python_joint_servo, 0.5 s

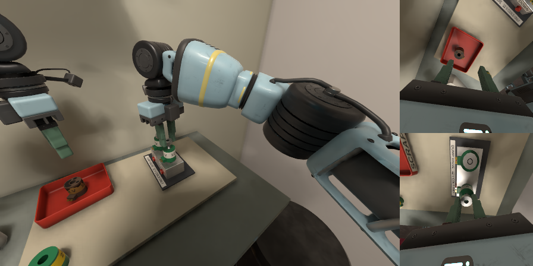R joints 142 -1 -84 54 100 -104 -166, 591 16 146, 0 0 -100, 69 -73 0, 25. L joints 149 41 -87 86 107 -109 3, 551 254 181, -1 0 -100, -71 -71 1, 58. Torso joints 260. Base. Camera 246 -17 364, 85 -16 -51, -19 -98 0
right.servo_j([2.486, -0.016, -1.464, 0.945, 1.752, -1.822, -2.899])
right.gripper.move(0.025)
left.servo_j([2.593, 0.716, -1.515, 1.494, 1.862, -1.907, 0.054])
left.gripper.move(0.058)
torso.move(0.260)
base.move(0.000, 0.000, 0.000)

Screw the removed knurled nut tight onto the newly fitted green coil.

right.servo_j([2.471, -0.009, -1.466, 0.964, 1.744, -1.811, -2.889])
right.gripper.move(0.015)
